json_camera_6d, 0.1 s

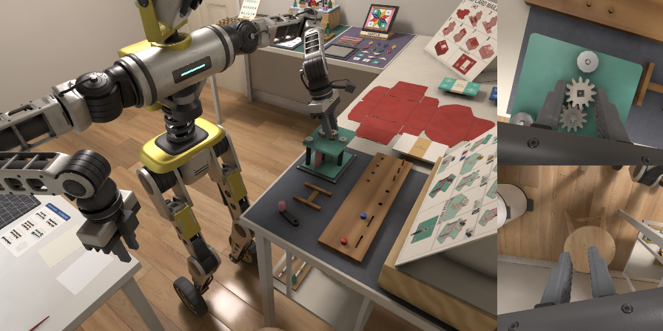R -242 171 634, 8 76 65, 26 -64 72, 20. L 262 -107 992, 35 82 45, -57 57 -59, 33. Base. Camera 715, -8 -76 -65
{"right": {"position": [-0.242, 0.171, 0.634], "rotation": [-0.962, -0.109, 0.250, 0.260, -0.644, 0.719], "gripper": 0.020}, "left": {"position": [0.262, -0.107, 0.992], "rotation": [0.743, 0.054, -0.667, -0.572, 0.570, -0.590], "gripper": 0.033}, "base": [0.000, 0.000, 0.000]}

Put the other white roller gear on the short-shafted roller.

{"right": {"position": [-0.241, 0.171, 0.634], "rotation": [-0.962, -0.109, 0.250, 0.260, -0.644, 0.719], "gripper": 0.020}, "left": {"position": [0.264, -0.102, 0.996], "rotation": [0.737, 0.068, -0.672, -0.584, 0.564, -0.584], "gripper": 0.000}, "base": [0.000, 0.000, 0.000]}
